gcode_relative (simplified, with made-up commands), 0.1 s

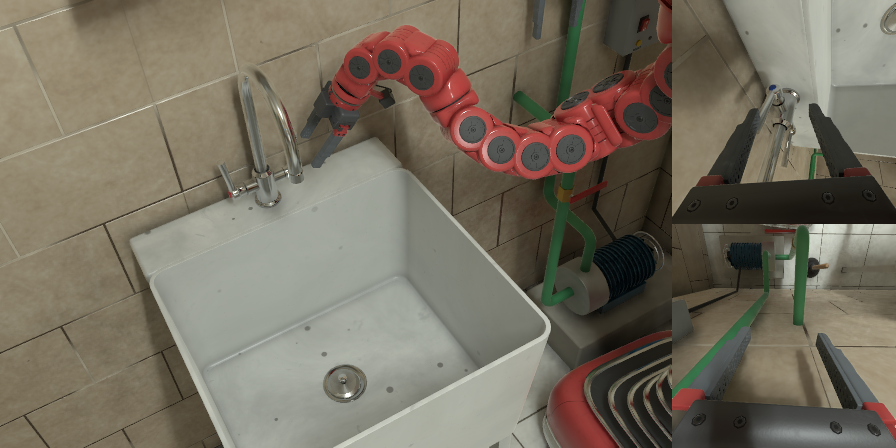R 592 53 447, 0 0 -100, 0 100 0, 80. L 498 652 433, 28 43 -86, -96 10 -27, 60. Camera -538 963 1342, 66 -21 -72, -39 -92 -9

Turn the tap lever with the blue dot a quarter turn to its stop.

T1 G91 G1 X0.0 Y0.2 Z0.0
T2 G91 G1 X1.4 Y1.3 Z4.0 A0.2 B-0.1 C1.1 S59.5
